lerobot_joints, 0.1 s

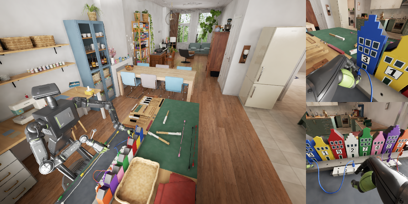R joints 41 26 -59 112 10 -76 104, 520 -17 115, 27 55 -79, 90 -43 0, 10, tips 15 29 124, 15 65 125, 7 44 74, -10 40 66, -21 39 60. L joints 67 39 -93 81 14 -57 141, 664 238 53, 54 -31 -78, -58 -81 -8, 0, tips 14 -40 123, 15 -61 126, 6 -45 63, -10 -43 56, -22 -42 51. Torso joints 438. Base. Camera 1186 -652 1077, -27 82 -51, 95 31 -2
{"right_j1.pos": 41.3, "right_j2.pos": 25.9, "right_j3.pos": -58.6, "right_j4.pos": 111.8, "right_j5.pos": 10.3, "right_j6.pos": -76.1, "right_j7.pos": 104.0, "right_grip.pos": 10, "right_thumb_x.pos": 15.2, "right_thumb_y.pos": 29.3, "right_thumb_z.pos": 124.3, "right_index_x.pos": 15.0, "right_index_y.pos": 64.6, "right_index_z.pos": 125.3, "right_middle_x.pos": 6.6, "right_middle_y.pos": 43.6, "right_middle_z.pos": 73.9, "right_ring_x.pos": -9.6, "right_ring_y.pos": 40.0, "right_ring_z.pos": 65.7, "right_little_x.pos": -21.3, "right_little_y.pos": 39.1, "right_little_z.pos": 59.6, "left_j1.pos": 66.7, "left_j2.pos": 38.6, "left_j3.pos": -92.5, "left_j4.pos": 80.6, "left_j5.pos": 13.8, "left_j6.pos": -56.6, "left_j7.pos": 140.7, "left_grip.pos": 0, "left_thumb_x.pos": 14.1, "left_thumb_y.pos": -39.6, "left_thumb_z.pos": 122.8, "left_index_x.pos": 15.4, "left_index_y.pos": -60.8, "left_index_z.pos": 125.9, "left_middle_x.pos": 6.4, "left_middle_y.pos": -45.4, "left_middle_z.pos": 62.8, "left_ring_x.pos": -10.0, "left_ring_y.pos": -43.3, "left_ring_z.pos": 55.7, "left_little_x.pos": -22.1, "left_little_y.pos": -42.2, "left_little_z.pos": 50.9, "t1.pos": 437.8, "forward.pos": 0.0, "left.pos": 0.0, "turn_left.pos": 0.0}

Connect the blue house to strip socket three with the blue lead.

{"right_j1.pos": 41.3, "right_j2.pos": 26.0, "right_j3.pos": -58.6, "right_j4.pos": 111.9, "right_j5.pos": 10.2, "right_j6.pos": -76.2, "right_j7.pos": 104.0, "right_grip.pos": 12, "right_thumb_x.pos": 14.8, "right_thumb_y.pos": 28.7, "right_thumb_z.pos": 124.0, "right_index_x.pos": 15.0, "right_index_y.pos": 65.6, "right_index_z.pos": 125.3, "right_middle_x.pos": 6.5, "right_middle_y.pos": 43.7, "right_middle_z.pos": 74.1, "right_ring_x.pos": -9.7, "right_ring_y.pos": 40.1, "right_ring_z.pos": 65.7, "right_little_x.pos": -21.1, "right_little_y.pos": 39.1, "right_little_z.pos": 59.7, "left_j1.pos": 66.7, "left_j2.pos": 38.6, "left_j3.pos": -92.5, "left_j4.pos": 80.5, "left_j5.pos": 13.8, "left_j6.pos": -56.7, "left_j7.pos": 140.7, "left_grip.pos": 0, "left_thumb_x.pos": 14.1, "left_thumb_y.pos": -38.4, "left_thumb_z.pos": 122.9, "left_index_x.pos": 15.3, "left_index_y.pos": -62.0, "left_index_z.pos": 125.9, "left_middle_x.pos": 6.4, "left_middle_y.pos": -45.4, "left_middle_z.pos": 62.9, "left_ring_x.pos": -10.2, "left_ring_y.pos": -43.4, "left_ring_z.pos": 55.4, "left_little_x.pos": -21.7, "left_little_y.pos": -42.2, "left_little_z.pos": 51.2, "t1.pos": 437.8, "forward.pos": 0.0, "left.pos": 0.0, "turn_left.pos": 0.0}
